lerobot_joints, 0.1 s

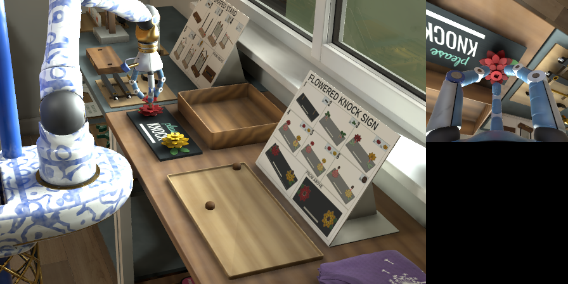R joints -79 42 -43 92 32 60 -57, 383 385 80, 0 0 -100, 11 99 0, 32, tips 0 -23 146, 21 11 146, -22 12 146. Torso joints 474. Base. Camera -149 -1531 930, 32 83 -46, 93 -36 2
{"j1.pos": -79.2, "j2.pos": 41.6, "j3.pos": -43.0, "j4.pos": 91.6, "j5.pos": 31.7, "j6.pos": 59.8, "j7.pos": -56.9, "grip.pos": 23, "thumb_x.pos": 0.0, "thumb_y.pos": -23.2, "thumb_z.pos": 145.9, "index_x.pos": 21.2, "index_y.pos": 11.1, "index_z.pos": 146.0, "middle_x.pos": -22.1, "middle_y.pos": 11.8, "middle_z.pos": 145.9, "t1.pos": 474.0, "forward.pos": 0.0, "left.pos": 0.0, "turn_left.pos": 0.0}

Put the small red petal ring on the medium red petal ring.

{"j1.pos": -77.0, "j2.pos": 43.7, "j3.pos": -41.8, "j4.pos": 88.4, "j5.pos": 31.5, "j6.pos": 63.3, "j7.pos": -57.6, "grip.pos": 12, "thumb_x.pos": 0.0, "thumb_y.pos": -21.4, "thumb_z.pos": 144.5, "index_x.pos": 15.6, "index_y.pos": 8.7, "index_z.pos": 143.6, "middle_x.pos": -17.0, "middle_y.pos": 9.3, "middle_z.pos": 143.8, "t1.pos": 474.0, "forward.pos": 0.0, "left.pos": 0.0, "turn_left.pos": 0.0}
